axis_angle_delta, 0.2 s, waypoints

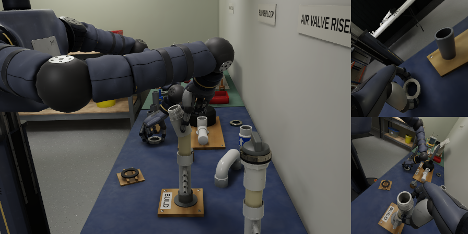R 522 -98 247, -29 -12 -95, -19 98 -6, 24, tips 15 18 124, 15 69 126, 7 45 62, -10 43 56, -22 42 51. L 335 301 14, 0 0 -100, 98 17 0, 47, tips 16 -14 124, 24 -76 125, 6 -75 125, -10 -43 56, -22 -42 50. Base. Camera 639 -834 540, -17 92 -35, 99 16 -5

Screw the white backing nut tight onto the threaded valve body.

right position: -0.3 -0.2 -0.9; rotation: -0.97 0.22 0.08 0.2; gripper: 0.9; thumb: 0.2 1.6 -0.3; index: 0.2 -1.6 -0.4; middle: 0.0 0.0 0.0; ring: 0.0 -0.1 0.0; little: 0.0 0.0 0.0
left position: 0.0 0.0 -0.1; gripper: 3.2; thumb: 0.1 -1.4 -0.1; index: 0.0 0.8 -0.1; middle: 0.0 0.6 -0.2; ring: 0.0 0.0 0.0; little: 0.1 0.1 0.0
base: 0.0 0.0 0.0
